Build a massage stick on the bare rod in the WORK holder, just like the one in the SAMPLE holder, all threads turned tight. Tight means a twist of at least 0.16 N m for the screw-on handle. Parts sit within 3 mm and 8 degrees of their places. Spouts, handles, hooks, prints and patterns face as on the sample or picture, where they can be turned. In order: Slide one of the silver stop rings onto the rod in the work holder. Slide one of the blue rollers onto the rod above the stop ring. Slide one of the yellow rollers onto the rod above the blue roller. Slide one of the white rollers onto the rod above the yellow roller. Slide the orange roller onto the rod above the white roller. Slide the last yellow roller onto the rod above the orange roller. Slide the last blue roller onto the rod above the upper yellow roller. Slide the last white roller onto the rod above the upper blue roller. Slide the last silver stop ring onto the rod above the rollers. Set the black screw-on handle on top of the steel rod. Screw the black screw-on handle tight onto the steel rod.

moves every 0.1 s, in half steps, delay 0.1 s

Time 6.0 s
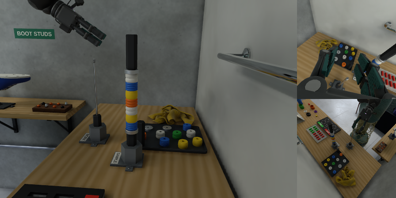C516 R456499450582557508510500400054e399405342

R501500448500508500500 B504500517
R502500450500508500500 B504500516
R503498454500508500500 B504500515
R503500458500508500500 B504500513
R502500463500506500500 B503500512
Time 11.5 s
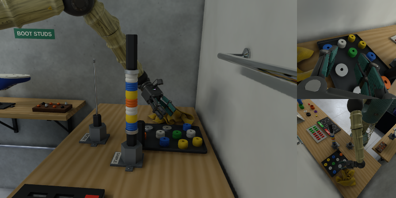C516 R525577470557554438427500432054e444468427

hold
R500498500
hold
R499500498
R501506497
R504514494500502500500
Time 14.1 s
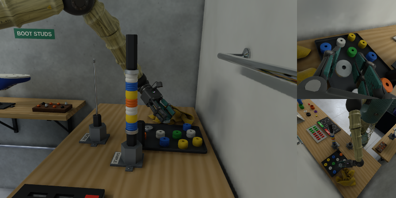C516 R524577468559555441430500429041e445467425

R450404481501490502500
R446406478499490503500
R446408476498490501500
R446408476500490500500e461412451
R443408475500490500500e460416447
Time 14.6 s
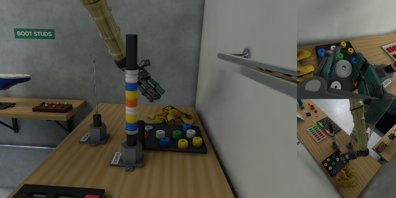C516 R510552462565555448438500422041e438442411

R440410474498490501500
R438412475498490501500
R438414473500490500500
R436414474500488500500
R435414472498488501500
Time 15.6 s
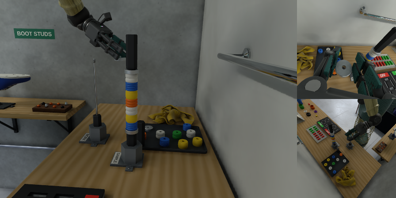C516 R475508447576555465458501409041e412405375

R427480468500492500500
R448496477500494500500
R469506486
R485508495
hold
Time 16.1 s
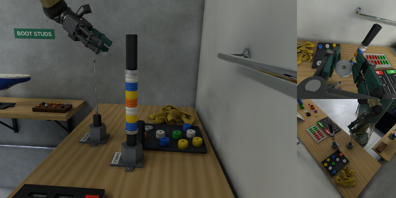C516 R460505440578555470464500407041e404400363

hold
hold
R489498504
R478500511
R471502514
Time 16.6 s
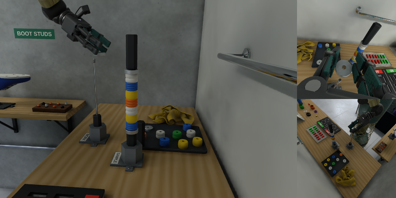C516 R459505441578555470464500407041e403400364

R470506512
R481512507
R493518503
R498520501
R500524500
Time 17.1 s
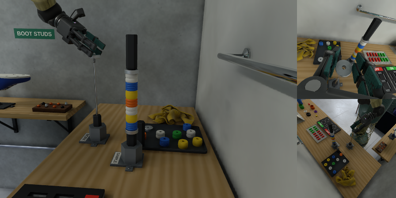C516 R454508443578555469463500407041e403399368

R498540501
R498560501
R501582502
R500596500
R499604498
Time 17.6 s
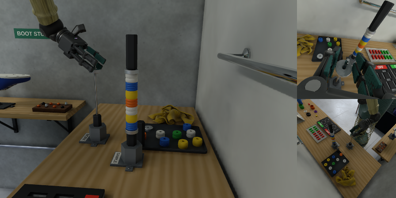C516 R454524443578554469463500407041e409403377

R498604501501498502500
R498602501
R498596501501500502500
R498582501
R498568501
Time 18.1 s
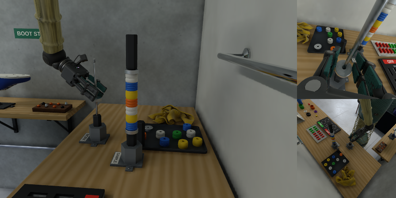C516 R454551443578555470464500407041e423417395

R497554499
R500542500
R500528500
R498518501
hold
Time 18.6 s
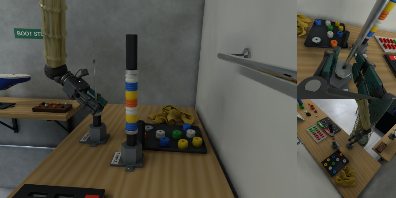C516 R454563443578555470464500407041e430427403

R498502501500500500513
hold
R500498500
hold
hold
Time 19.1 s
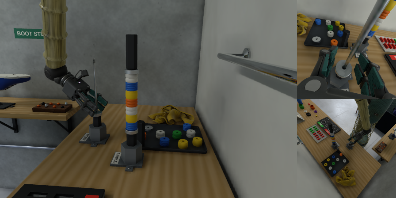C516 R454564443578555470464500407054e430428404

hold
R492496507
R482492516
R470484533500502500500
R464476551500506500500
R481472567500510500500
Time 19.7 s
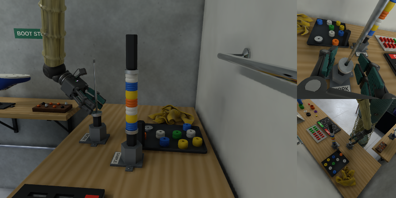C516 R450562447578555470464500407055e429427407

R510472575500512500500
R550478566500512500500
R578486546500512500500
R596492520500514500500
R603496498500514500500
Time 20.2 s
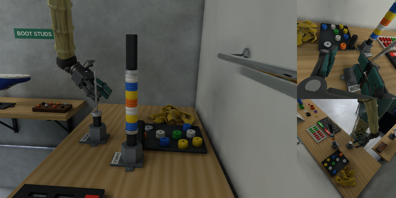C516 R457556463574555461454500411055e426427415

R602500481500512500500
R600504469500512500500
R599508461502512499500
R597510457501510497500
R593512453499510498500
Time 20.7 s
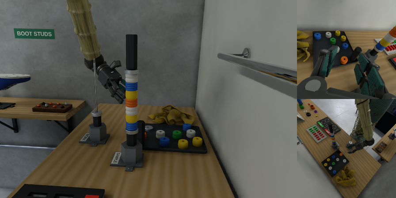C516 R484556459568556452443499418055e433433408

R590516450500510500500
R586522447502510499500
R583528444500510500500
R577540444500508500500
R567550446502506499500
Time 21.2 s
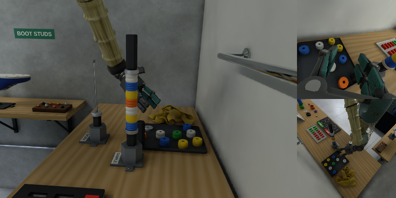C516 R507561445562556445434499425055e441441400

R548560453502506499500
R534562465500504500500
R518548480500502500500
R507530491
R501512497
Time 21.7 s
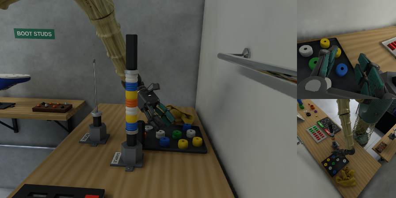C516 R520576434559557443431499428055e447453397

hold
hold
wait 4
R498498501
hold
hold
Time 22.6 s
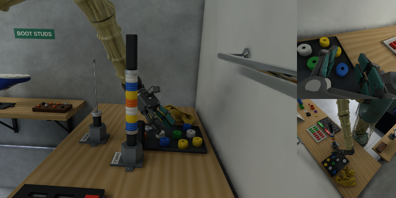C516 R520577434559557443431500428055e447454398

hold
R504508499
R506520493
R507530491
R506532493
R505528496
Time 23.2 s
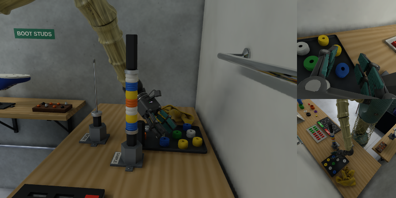C516 R521582433559557443431500428055e449457398

R502522499
R500514500
R498510501
hold
hold
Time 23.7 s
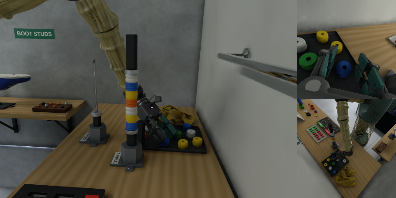C516 R522587432559557443431500428055e450461399

R500498500500500500471
hold
hold
R498500501
R498498501
R496488501
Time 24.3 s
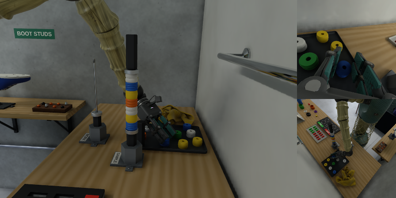C516 R522587432559557443431500428036e450461399

R496474501
R491452504500498500500
R483430507500496500500
R473412508500494500500
R466404507500492500500
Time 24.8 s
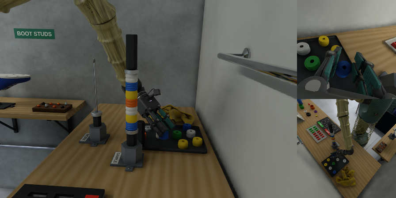C516 R520578433560557444432500427036e448454396

R462402506500492500500
R457404506500492500500
R455404507500492500500
R453406506498490501500
R451408506498490501500
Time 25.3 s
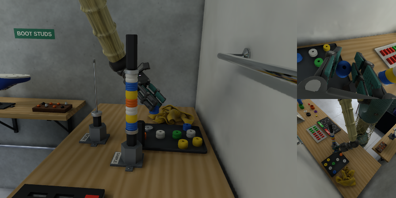C516 R510552435565557450439501421036e438434386

R449410507500490500500
R445410507500490500500
R442412506498490501500
R440414506498490501500
R436418508500488500500
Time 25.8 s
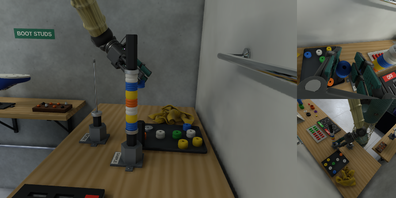C516 R495528437570557457447500415036e425418374

R433422509499488498500
R428424509499488498500
R422430509497488499500
R419438508498488501500
R422460509500490500500
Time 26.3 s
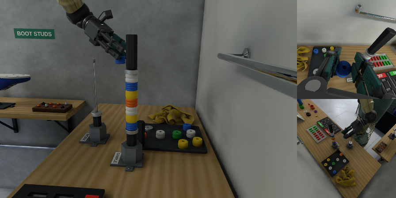C516 R477507439575556465457500410036e411405364

R426482510500492500500
R447500508500494500500
R468506506
hold
R496504500
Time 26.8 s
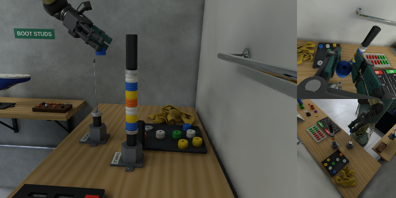C516 R460502441577556470464500407036e403400361

hold
hold
R491498504498500501500
R480500508
R473502513
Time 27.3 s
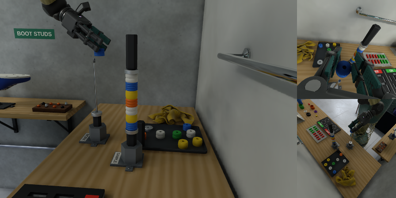C516 R459503441577556470464500407036e403400361

R473506513
R483512507
R494516502
R500518500
R500522500
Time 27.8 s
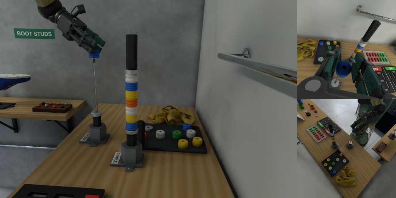C516 R454505443577556470464500407036e402399366

R498538501
R498556501
R500576500
R500592500
R498600501
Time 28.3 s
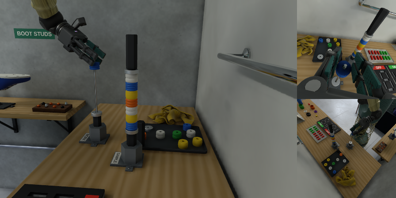C516 R454518443577556470464499407036e408403373

R498600501
R498596501
R498590501
R498578501
R500564500
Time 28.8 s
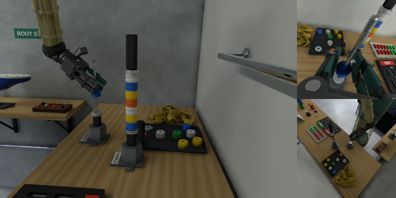C516 R454544443577556470464499407036e421415391

R500550500
R497540499
R498526501
R498516501
R498506501501500502500
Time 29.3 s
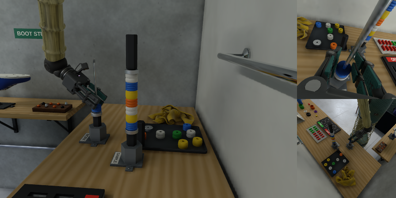C516 R454557443577556470464499407036e428423399

R500502500501500502517
R500500500
hold
hold
hold
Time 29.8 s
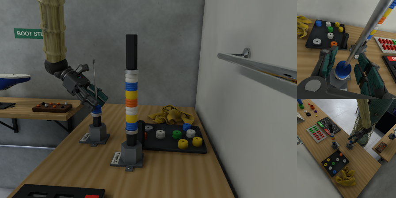C516 R454558443577557470464499407053e428424399

hold
R491496506
R480492514
R463486532499502498500
R457482549499506498500
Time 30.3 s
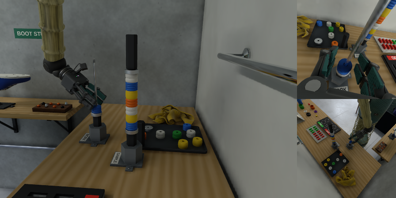C516 R451557445577557470464500407053e428423400

R480478568499510498500
R516480578499512498500
R557486568499512498500
R584492549499512498500
R600496519499512498500
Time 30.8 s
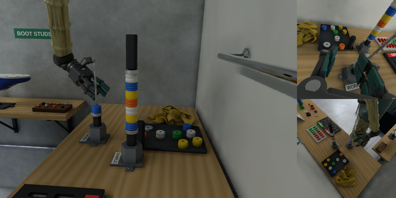C516 R455553462574555462455500411053e424424413

R606502495499510498500
R607508477499510496500
R603510468499508496500
R600512460499506498500
R598512455501506497500
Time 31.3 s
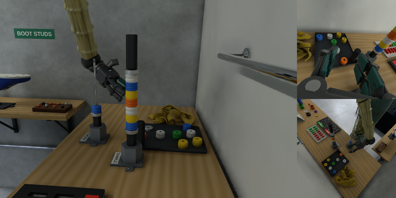C516 R482554459571553454446499416053e431430410

R599514452501506497500
R598518453499506498500
R595520452499506496500
R595522452499504496500
R594526450499504496500
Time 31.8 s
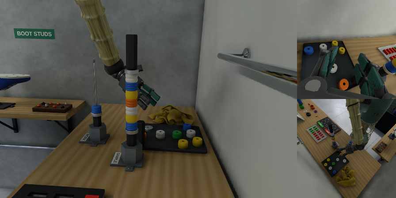C516 R508558447569552449441500419053e438438402

R592532449
R590538450497502497500
R582546453496500495500
R568554460
R550558468498500494500
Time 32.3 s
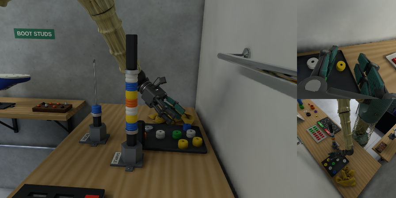C516 R531569434569549446439499421053e445450398

R529548480
R513534489
hold
R499502496
hold
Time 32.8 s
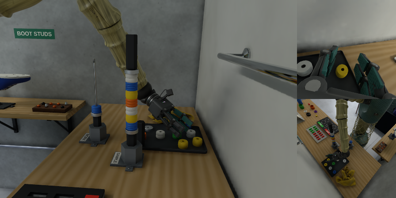C516 R537578430570547446438500421053e449459399

hold
R503510497
R508520493
R510530492
R508532493
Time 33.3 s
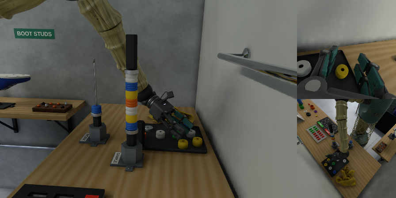C516 R538580429570547446439500421053e450461399

R503528497
R501520497
R500514500e501510513
R500508500
hold
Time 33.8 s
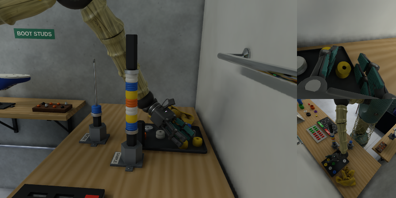C516 R539587428570547446439500421053e451466401

R498500501
R498500501500500500472
hold
hold
hold
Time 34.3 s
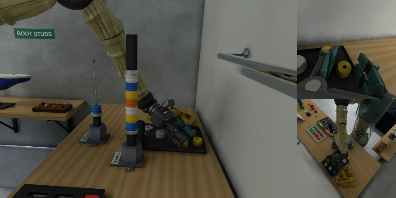C516 R539587429570547446439500421053e451466402

hold
hold
hold
hold
R498496501
R498488501
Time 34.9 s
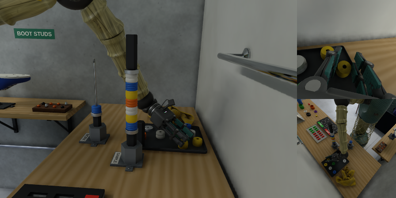C516 R539587429570547446439500421036e451466402

R494474502
R487452505500498500500
R479432506
R466416507500496500500
R454410509500496500500
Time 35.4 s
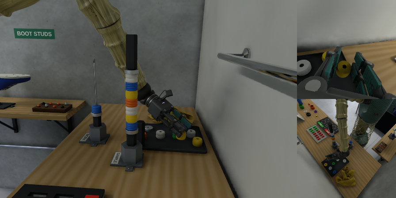C516 R536576430571547447440500420036e449458399

R446410510500496500500
R442412510498496501500
R439414509498496501500
R436414508500496500500e458426480
R435416509499496498500e455428479
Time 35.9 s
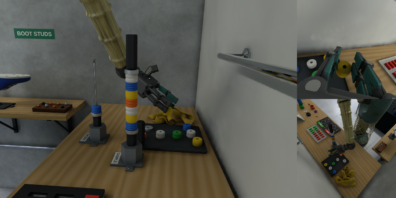C516 R521553432573547451444500417036e440438391

R433418511500496500500e454434475
R433420509498494501500
R433420509498492501500
R431422510500492500500
R429424511500492500500
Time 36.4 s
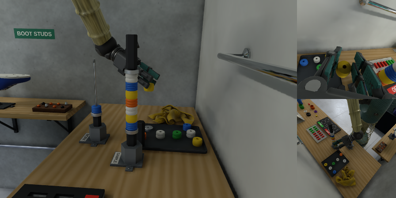C516 R503531434576547456450500413036e427420383

R426426510498492501500
R426426510498492501500
R423426513500492500500
R421430512500492500500
R417438513500492500500
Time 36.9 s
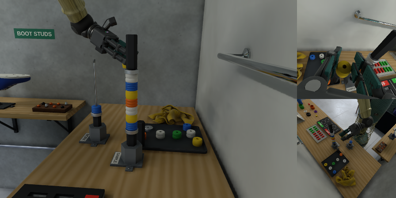C516 R483511437580547462457500410036e412406373

R415448512500492500500
R417468513500494500500
R425486512498494501500
R448502510498496501500
R470508505
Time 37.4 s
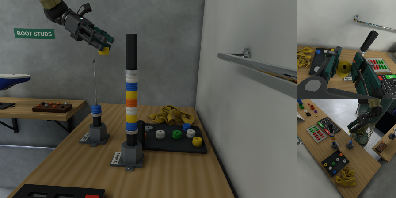C516 R462502441582547468464500407036e399397369

R486506501500500500500
hold
R498500501
hold
hold
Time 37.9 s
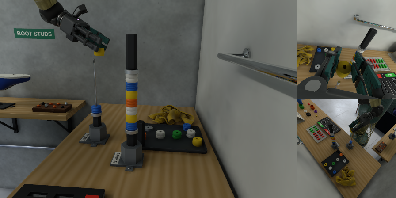C516 R459503441582547468464500407036e398396370

hold
R489500504
R480500508
R475504512
R475508512
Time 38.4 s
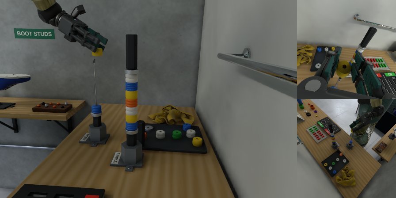C516 R456503442583547468464500407036e398396371

R484514508
R494518502
R500522500
R500528500
R498544501
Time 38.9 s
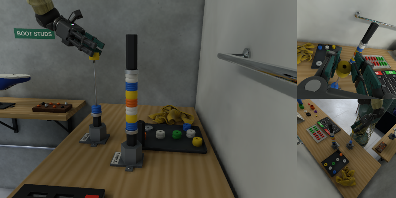C516 R454508443582547468464500407036e399396376

R498564501
R500588500
R501600502
R500602500
R500596500
